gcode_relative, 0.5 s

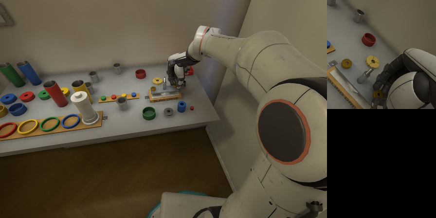R 625 163 73, 1 0 -100, 86 51 1, 15, tips 21 46 177, 33 82 178, 8 81 178, -14 61 80, -31 59 72. Base. Camera 19 164 556, 66 7 -74, 10 -100 0

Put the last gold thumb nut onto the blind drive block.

G91 G1 X-0.7 Y0.6 Z-3.3 A0.0 B0.1 C-21.2 S0.0
